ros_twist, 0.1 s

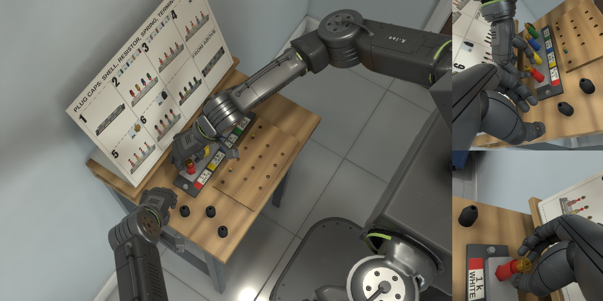R 528 90 80, -1 -2 -100, 62 78 -2, 21, tips 12 23 104, 20 56 105, 5 56 105, -8 33 55, -18 33 49. L 481 230 143, 0 0 -100, -38 93 0, 21, tips 13 -23 105, 20 -57 106, 5 -56 106, -8 -34 55, -18 -32 50. Base. Camera 187 399 1189, 24 -32 -92, -83 -56 -2

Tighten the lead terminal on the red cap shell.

right_twist: {linear: {x: 0.000, y: 0.000, z: 0.000}, angular: {x: 0.03, y: 0.00, z: 1.15}}
right_gripper: {position: 0.021}
right_thumb: {thumb_x: 0.000, thumb_y: 0.000, thumb_z: 0.000}
right_index: {index_x: 0.000, index_y: 0.000, index_z: 0.000}
right_middle: {middle_x: 0.000, middle_y: 0.000, middle_z: 0.000}
right_ring: {ring_x: 0.000, ring_y: 0.000, ring_z: 0.000}
right_little: {little_x: 0.000, little_y: 0.000, little_z: 0.000}
left_twist: {linear: {x: 0.000, y: 0.000, z: 0.000}, angular: {x: 0.00, y: 0.00, z: 0.00}}
left_gripper: {position: 0.021}
left_thumb: {thumb_x: 0.000, thumb_y: 0.000, thumb_z: 0.000}
left_index: {index_x: 0.000, index_y: 0.000, index_z: 0.000}
left_middle: {middle_x: 0.000, middle_y: 0.000, middle_z: 0.000}
left_ring: {ring_x: 0.000, ring_y: 0.000, ring_z: 0.000}
left_little: {little_x: 0.000, little_y: 0.000, little_z: 0.000}
cmd_vel: {linear: {x: 0.000, y: 0.000}, angular: {z: 0.00}}
